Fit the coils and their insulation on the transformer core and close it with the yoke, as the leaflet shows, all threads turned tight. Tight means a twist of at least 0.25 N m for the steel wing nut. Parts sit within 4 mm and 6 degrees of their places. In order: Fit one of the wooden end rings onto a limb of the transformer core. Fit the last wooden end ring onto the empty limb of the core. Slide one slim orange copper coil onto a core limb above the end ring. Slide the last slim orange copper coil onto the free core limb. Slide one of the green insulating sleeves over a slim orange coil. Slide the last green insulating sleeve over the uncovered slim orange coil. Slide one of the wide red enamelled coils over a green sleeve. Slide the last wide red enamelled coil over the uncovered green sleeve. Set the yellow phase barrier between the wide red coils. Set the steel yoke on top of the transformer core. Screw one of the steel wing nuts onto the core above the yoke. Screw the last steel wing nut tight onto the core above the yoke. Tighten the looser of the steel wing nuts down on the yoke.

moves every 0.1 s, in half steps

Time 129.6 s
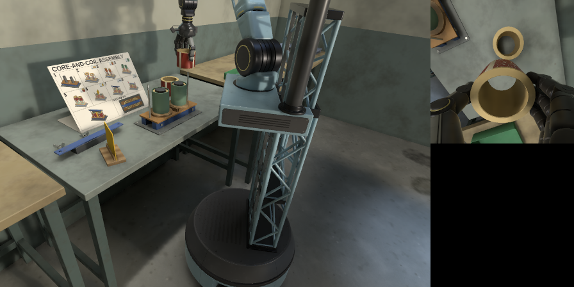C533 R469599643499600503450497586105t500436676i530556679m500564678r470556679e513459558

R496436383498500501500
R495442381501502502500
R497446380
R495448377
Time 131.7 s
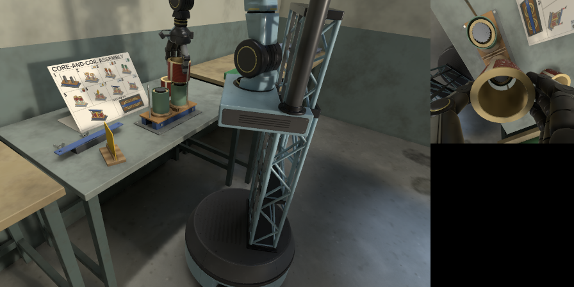C533 R466594567497600504452495587105t500435676i530556678m500564678r470556679e527439512

R502502499
R502510499497500499500
R502520499
R500528500499500498500
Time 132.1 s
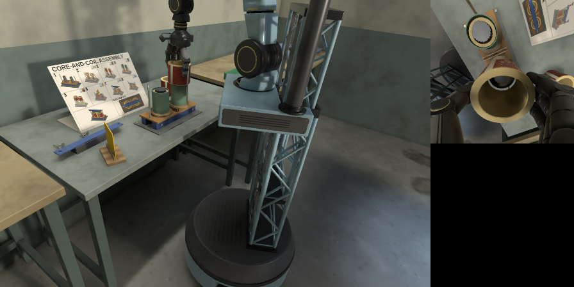C533 R466599567498600502451497587105t500435676i530556678m500564678r470556679e524440516

R500538500e475516540
R502546499e471518544
R503554501e462522544
R500558500e457526542
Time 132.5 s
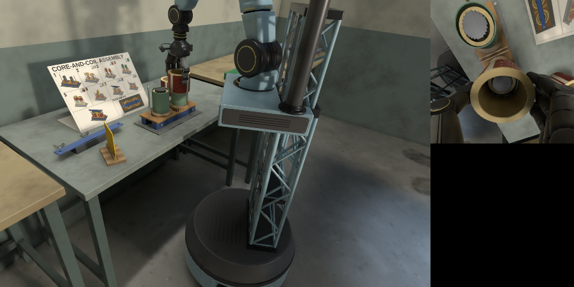C533 R466609567499600502451498587105t500436676i530556678m500564678r470556679e516444525

R500554496e457528540
R501546497e461526533
R501534497e469522523
R498522496501500502500e479520515
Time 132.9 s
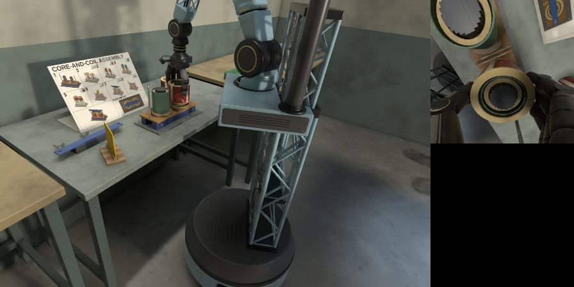C533 R466623567499600502451498587105t500436676i530556678m500564678r470556679e507450534

R498510496e488512506
R501502497e493508504
R501496497e499506498
Re499502498
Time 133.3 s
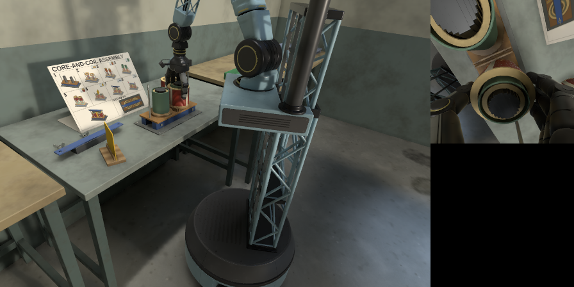C533 R465627566499600502451498587105t500436676i530556678m500564678r470556678e504451536

hold
hold
R500502500t500512500i500494500m500491500r500494500
R500500500t500501500i500499500m500500501r500500501
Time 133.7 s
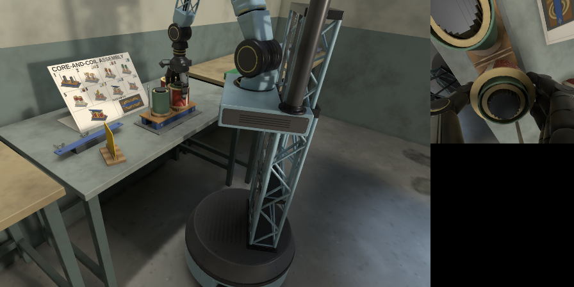C533 R465627566499600502451498587106t500435676i530556678m500564678r470556678e504451536

Rt500499500i500501500m500501500r500501500
R502498499i500501500r500501500
Rt500499500i500501500m500501500r500501500
Ri500501500r500501500
Rt500495500i500505500m500505500r500505500
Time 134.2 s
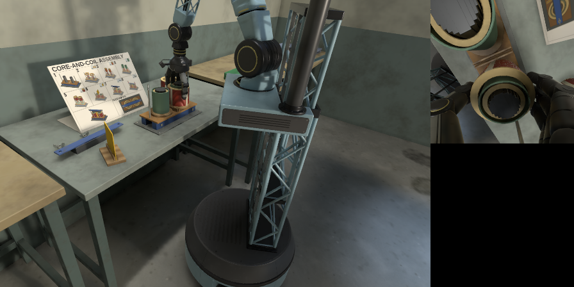C533 R465627566498600502451497587110t500433676i530558679m500567679r470559679e504451535

Rt500492500i500513500m500508500r500511500
Rt500490500i500515500m500511500r500514500
Rt500493499r500511499
Ri500505499m500503499
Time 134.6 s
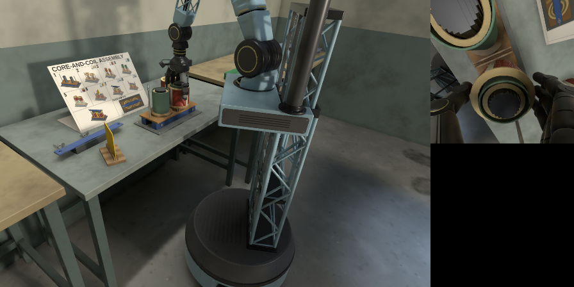C533 R465627566498600502451497587129t500425676i530572679m500577679r470571679e504451535

Rt500499499
R500496500t500499500
R500488500i500501500r500501500
R500476500m500499500
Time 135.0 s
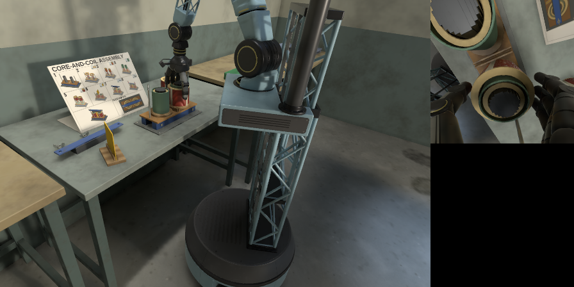C533 R465626566498600502451497587129t500424675i530574678m500576678r470574678e505450535

R500458500m500498500
R500440500
R500424500
R498418505
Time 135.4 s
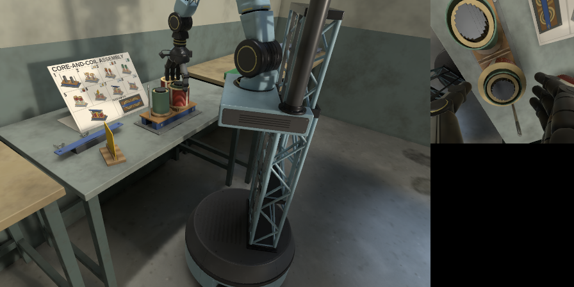C533 R465614566498600502451497587128t500423676i530575678m500575678r470574678e514445527

R495418521
R489426539
R481442564499498498500
R476462584
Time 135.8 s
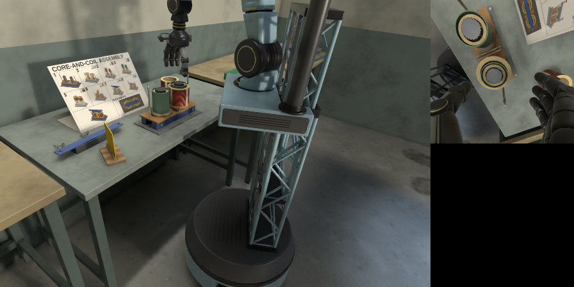C533 R463598574498600502451497587128t500423676i530575678m500575678r470574678e522442521

R471484602
R471502609499500498500
R471516609499498498500
R470526608
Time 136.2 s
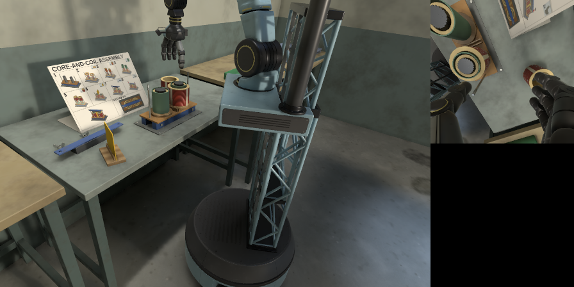C533 R457597596499600501450499587128t500423676i530575678m500575678r470574678e514447534

R471534607e466546583
R471540605
R471548602500498500500
R472554595
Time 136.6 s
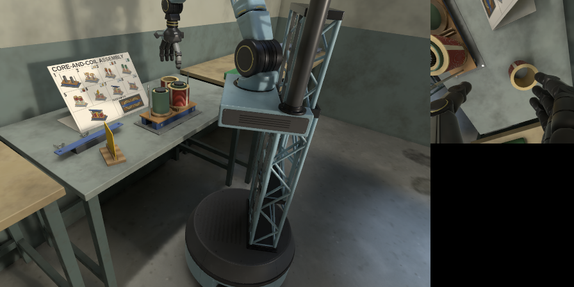C533 R451606619500600500449500586128t500423676i530575678m500575678r470574678e506458552

R475564587
R479570574
R485570555
R490560537
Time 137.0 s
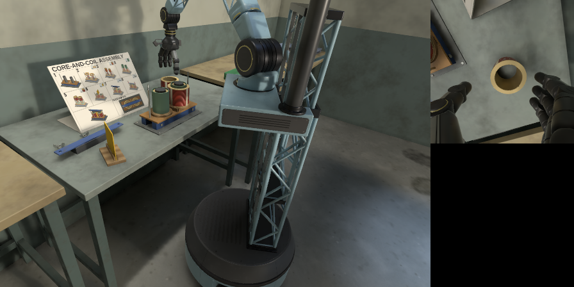C533 R447620635500600499449501586128t500423676i530575678m500575678r470574678e499472567

R494540519
R496522506
R499510498
R501504497500498500500
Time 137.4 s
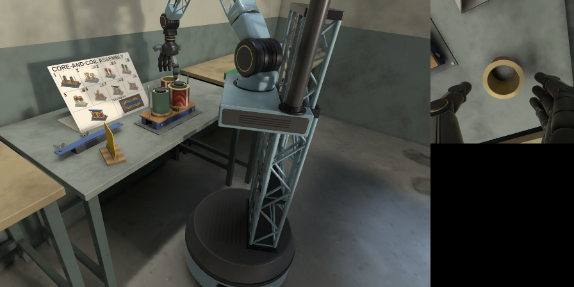C533 R446626637500600500449500586128t500423676i530575678m500575678r470574678e497476570

hold
R500500500500500500500
hold
hold
R498504501
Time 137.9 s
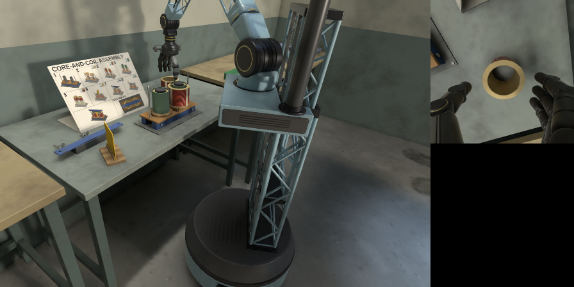C533 R446626637500600500449500586128t500423676i530575678m500575678r470574678e497476571

R498508501
R496516502
R497524504
R497534504
